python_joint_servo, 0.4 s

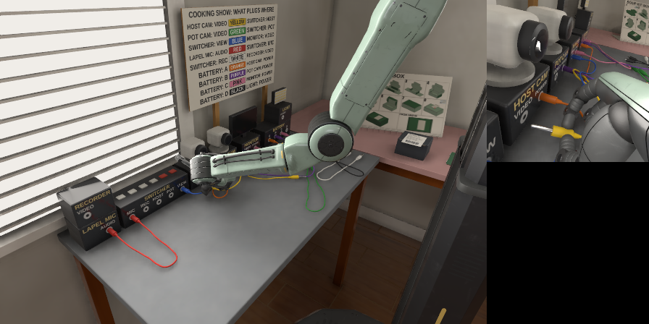R joints -21 13 61 -50 -81 137, 596 5 20, 42 -14 -90, -13 -99 10, 0, tips 22 42 129, 29 67 131, 8 55 74, -14 53 66. Torso joints 805. Base. Camera 24 727 635, 46 -75 -48, -85 -53 1
arm.servo_j([-0.367, 0.233, 1.066, -0.870, -1.408, 2.395])
arm.gripper.move(0.000)
arm.move_thumb(0.022, 0.042, 0.129)
arm.move_index(0.029, 0.067, 0.131)
arm.move_middle(0.008, 0.055, 0.074)
arm.move_ring(-0.014, 0.053, 0.066)
torso.move(0.805)
base.move(0.000, 0.000, 0.000)

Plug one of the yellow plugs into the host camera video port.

arm.servo_j([-0.339, 0.320, 0.969, -0.832, -1.444, 2.364])
arm.move_thumb(0.024, 0.054, 0.123)
arm.move_index(0.027, 0.055, 0.124)
arm.move_middle(0.008, 0.055, 0.075)
arm.move_ring(-0.014, 0.052, 0.066)
